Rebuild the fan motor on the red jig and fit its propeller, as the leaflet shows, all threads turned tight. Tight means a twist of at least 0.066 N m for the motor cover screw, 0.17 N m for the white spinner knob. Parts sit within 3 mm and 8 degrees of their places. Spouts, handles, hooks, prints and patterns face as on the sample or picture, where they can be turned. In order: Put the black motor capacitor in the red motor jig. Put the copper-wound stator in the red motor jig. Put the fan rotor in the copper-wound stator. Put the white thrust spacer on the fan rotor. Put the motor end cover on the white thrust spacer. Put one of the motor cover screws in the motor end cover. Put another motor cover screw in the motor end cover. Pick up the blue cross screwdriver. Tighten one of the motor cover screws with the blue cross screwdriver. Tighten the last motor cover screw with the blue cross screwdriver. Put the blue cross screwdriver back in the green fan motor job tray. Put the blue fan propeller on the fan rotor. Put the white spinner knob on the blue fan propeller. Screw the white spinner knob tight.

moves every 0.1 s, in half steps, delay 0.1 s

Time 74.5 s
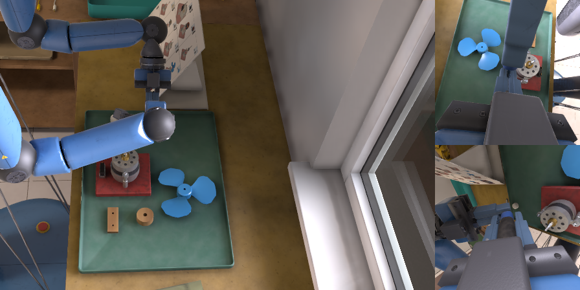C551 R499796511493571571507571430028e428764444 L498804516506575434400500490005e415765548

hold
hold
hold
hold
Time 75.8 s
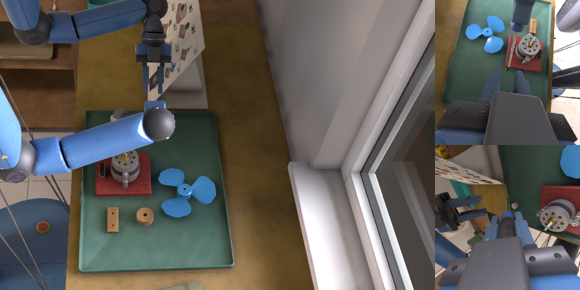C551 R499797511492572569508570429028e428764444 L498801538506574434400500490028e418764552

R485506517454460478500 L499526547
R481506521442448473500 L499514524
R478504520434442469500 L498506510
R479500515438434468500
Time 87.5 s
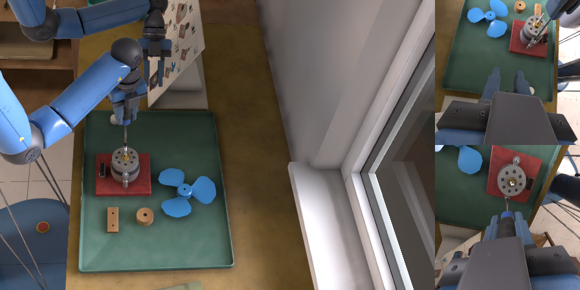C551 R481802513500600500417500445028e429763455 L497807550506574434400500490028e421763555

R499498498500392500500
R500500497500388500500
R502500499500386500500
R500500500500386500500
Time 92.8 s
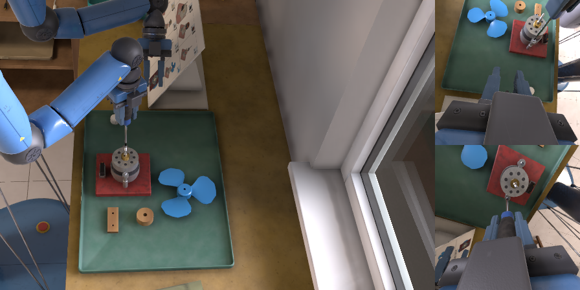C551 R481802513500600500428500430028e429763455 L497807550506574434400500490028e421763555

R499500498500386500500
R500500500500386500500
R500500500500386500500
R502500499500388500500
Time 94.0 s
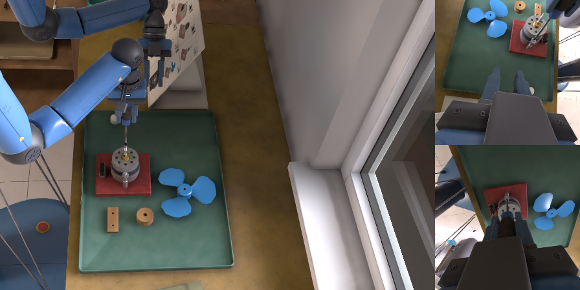C551 R482802512500600500597500524028e429763455 L497807550506574434400500490028e421763555

R500500500499388498500
R498500501500386500500
R498498501500386500500
R500498500500386500500
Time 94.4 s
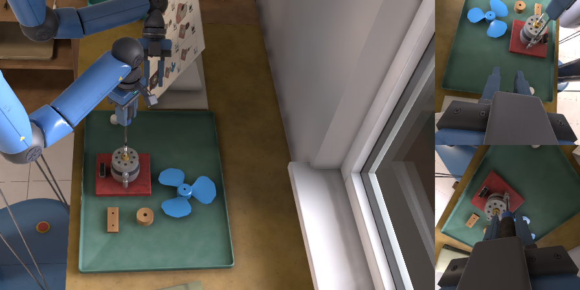C551 R482802513500600500545500590028e430763455 L497807550506574434400500490028e421763555

R498500501500386500500
R498500501500386500500
R499500498500394500500
R499504498500436500500
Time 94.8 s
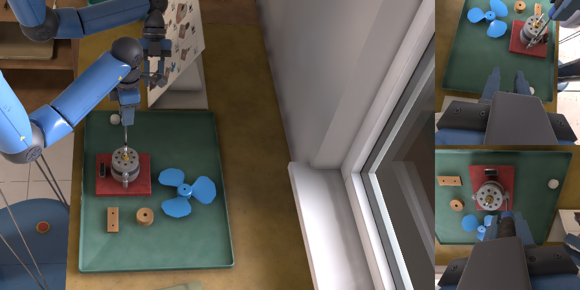C551 R482802513500600500461500592028e430763455 L497807550506574434400500490028e421763555

R500510500500486500500
R500508500500544500500
R500506500502592499500
R502506499502612499500
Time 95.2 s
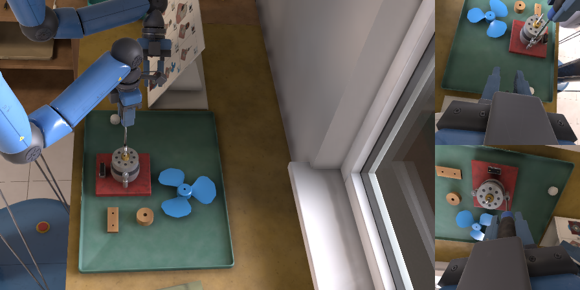C551 R481803513500600499466500594028e430763455 L497807550507574434400500490028e421763555

R503506500502614499500
R503506500500616500500
R501506502502616499500
R500506500502616499500
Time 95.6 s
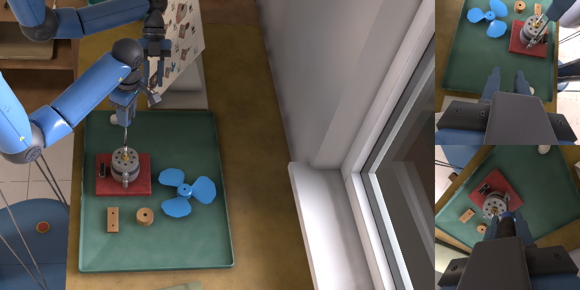C551 R482803513499600499550501587028e430763455 L497807550506574434400500490028e421763555

R500506500502616499500
R501506502502616499500
R501506502502616499500
R501506502502616499500
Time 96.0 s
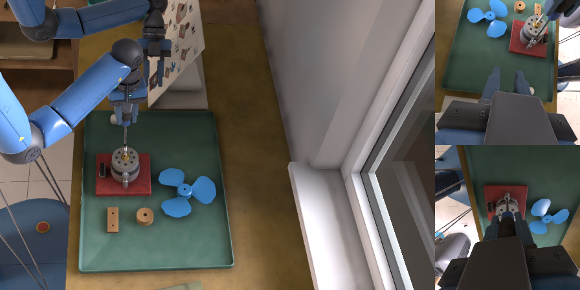C551 R481803512500600499598501517028e430763455 L497807550506574434400500490028e421763555

R502506499502616499500
R502506499502616499500
R500506500500616497500
R501506502500616497500
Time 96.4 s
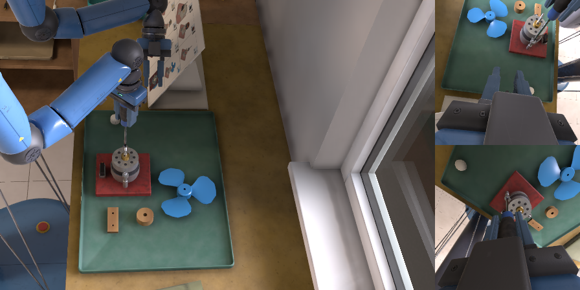C551 R481803512499600500577500436028e429763455 L497807550507574434400500490028e421763555

R501506502502616499500
R501506502502616499500
R501506502500616497500
R501506502500616497500
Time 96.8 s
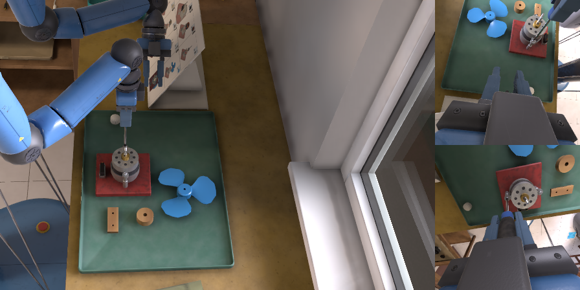C551 R481803512499600500500500400028e429763455 L497807550506574434400500490028e421763555

R500506500502616499500
R502506499502616499500
R501506502502608499500
R501506502499568498500
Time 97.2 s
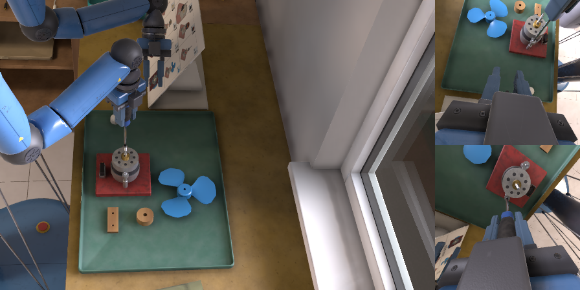C551 R481803513499600500424500435028e429763455 L497807550506574434400500490028e421763555

hold
R502506499502506499500
hold
hold
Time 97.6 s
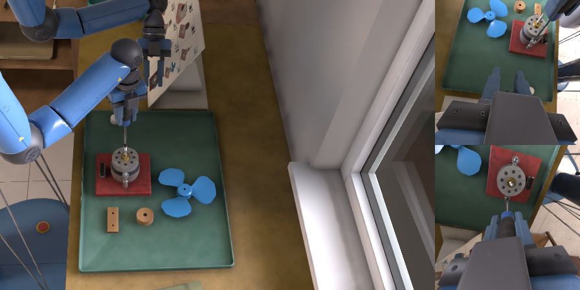C551 R481803513500600500413500451028e429763455 L497807550506574434400500490028e421763555

R500506500500504500500
R500504500500508500500
R500498500500502500500
R500494500500488500500
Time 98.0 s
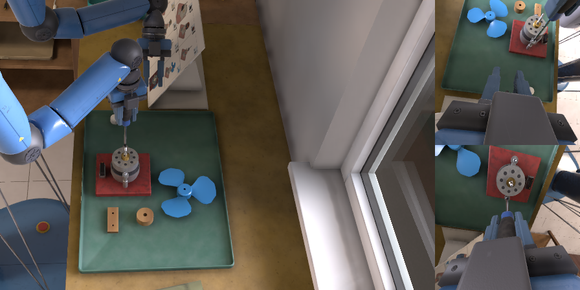C551 R481803513500600500411500454028e429763455 L497807550506574434400500490028e421763555

R500492500500448500500
R500496500502406499500
R499498498500390500500
R500500497500388500500
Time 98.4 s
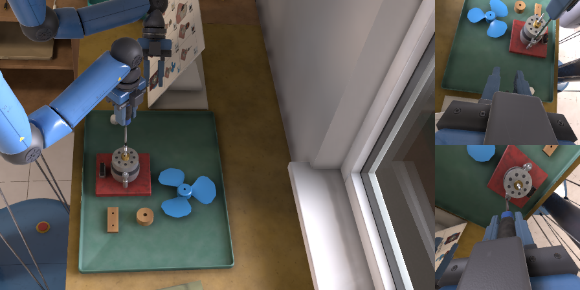C551 R481802513500600500445500417028e429763455 L497807550506574434400500490028e421763555

R502500499500386500500
R500500500500386500500
R500498500500386500500
R500498500500386500500
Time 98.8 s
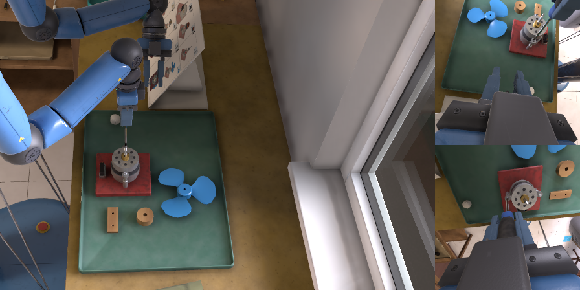C551 R481802512500600500528500404028e429763455 L497807550506574434400500490028e421763555

R500500500500388500500
R500500500500388500500
R502500499500386500500
R502500499500386500500
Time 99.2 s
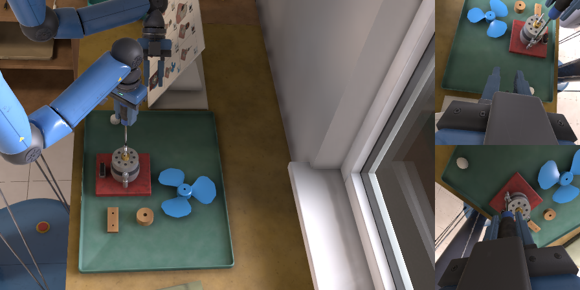C551 R482802512500600500591500459028e429763455 L497807550506574434400500490028e421763555

R500500500499386498500
R500498503499386498500
R498498501500386500500
R500500500500386500500
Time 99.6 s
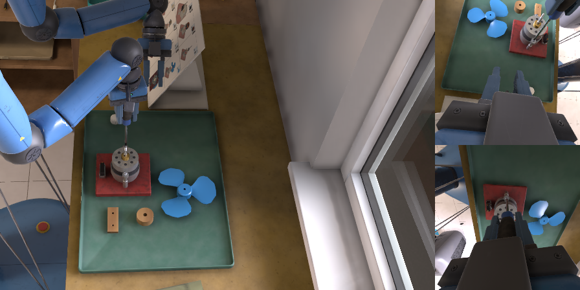C551 R482802513500600500590500544028e429763455 L497807550506574434400500490028e421763555

R500500500500386500500
R500498500500388500500
R500498500500386500500
R498500501500386500500
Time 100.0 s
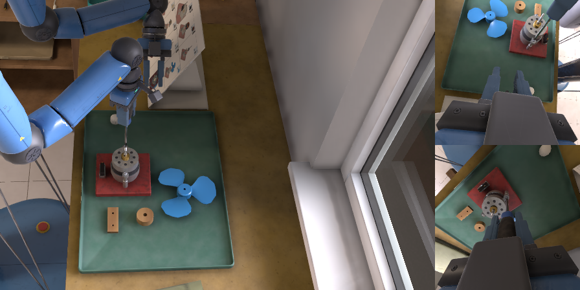C551 R482802513500600500524500597028e429763455 L497807550506574434400500490028e421763555

R498500501500388500500
R498500501500394500500
R500506500500434500500
R499510498
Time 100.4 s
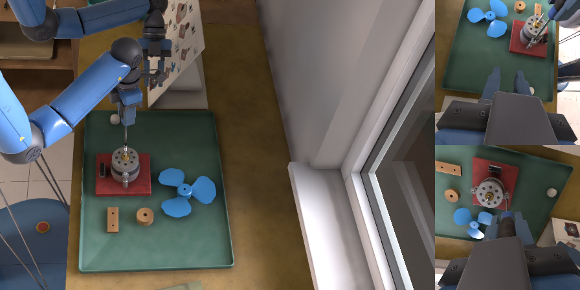C551 R482803513500600500448500585028e429763455 L497807550506574434400500490028e421763555

hold
R500506500500500500500
hold
hold
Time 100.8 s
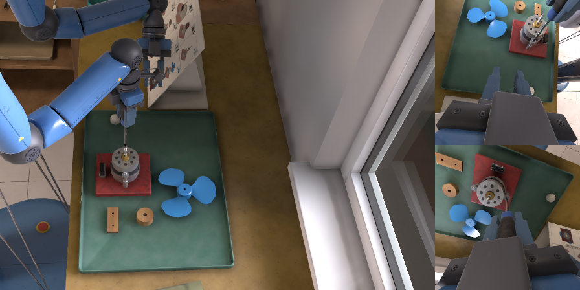C551 R481803513500600500444500583028e429763455 L497807550507574434400500490028e421763555

R500506500500550500500
R500506500502598499500
R502506499502614499500
R503506500502610499500
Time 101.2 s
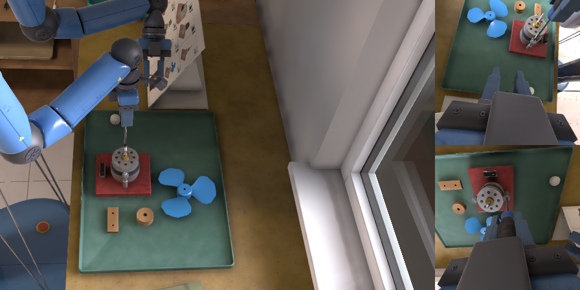C551 R481803513500600499487501599028e429763455 L497807550506574434400500490028e421763555

R501506502502584499500
R501506502502554499500
R501506502502542499500
R501506502503540500500
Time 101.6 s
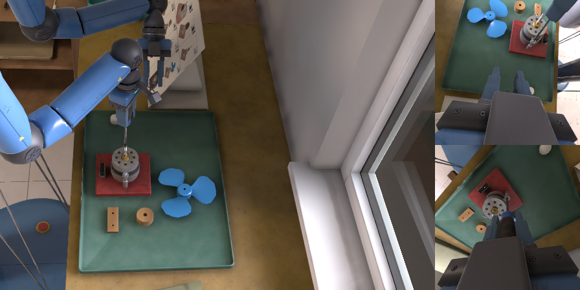C551 R481803513500600499542501591028e430763455 L497807550506574434400500490028e421763555

R501506502503540500500
R501506502502540499500
R501506502502540499500
R501506502502538499500
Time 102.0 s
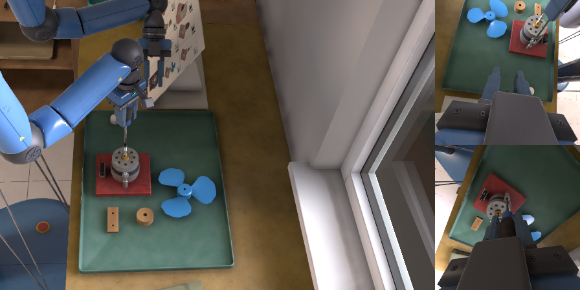C551 R482803512500600499566501575028e430763455 L497807550506574434400500490028e421763555

R501506502502540499500
R501506502502540499500
R503506500502540499500
R503506500502544499500
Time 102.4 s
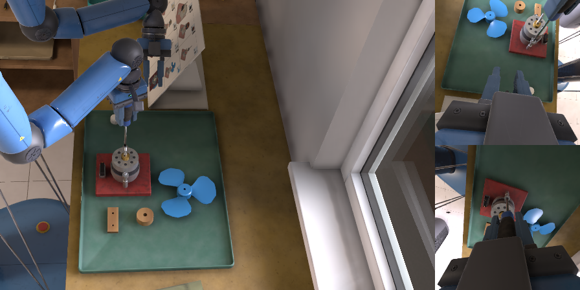C551 R481803512500600499585501553028e430763455 L497807550506574434400500490028e421763555

R503506500502572499500
R500506500502600499500
R500506500500614497500
R500506500500610497500
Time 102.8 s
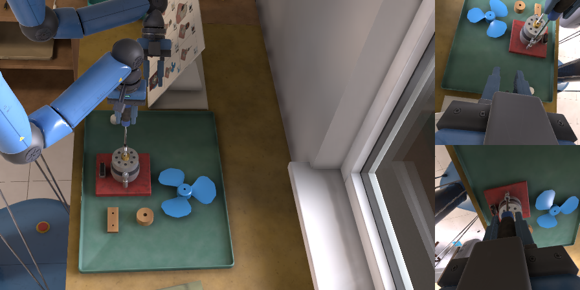C551 R481803512499600499600501496028e430763455 L497807550507574434400500490028e421763555

R503506500502584499500
R503506500502556499500
R501506502500542497500
R501506502500540497500
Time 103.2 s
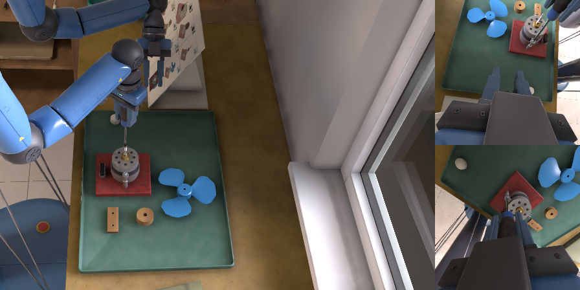C551 R481803512499600499582500443028e430763455 L497807550507574434400500490028e421763555

R502506499502540499500
R502506499502546499500
R502506499500572497500
R501506502500600497500
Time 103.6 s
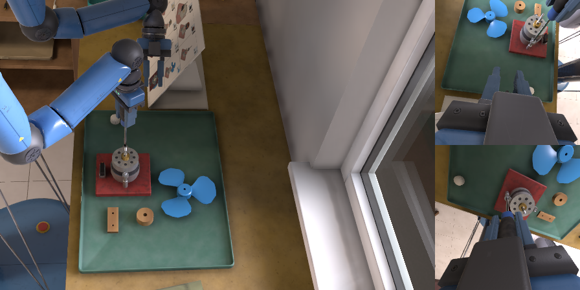C551 R481803512499600500558500419028e429763455 L497807550506574434400500490028e421763555

R501506502500612497500
R501506502500616497500
R503506500502618499500
R502506499502616499500
